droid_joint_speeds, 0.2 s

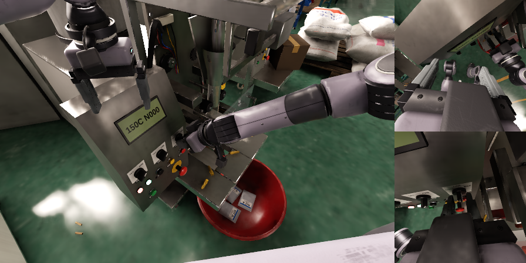R joints 90 21 -123 94 -143 24 -110, 523 -14 616, 48 50 -72, 71 -71 -2, 28. L joints 105 26 -90 89 104 -97 65, 457 112 837, 0 0 -100, 0 -100 0, 94. Torso joints 153. Camera 137 -10 1077, 67 -8 -73, -12 -99 0

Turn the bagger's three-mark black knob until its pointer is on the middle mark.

[0.00, 0.02, 0.00, 0.01, 0.00, -0.01, 0.00, 0.58, 0.00, 0.00, 0.00, 0.00, 0.00, 0.00, 0.00, 0.00, 0.000]
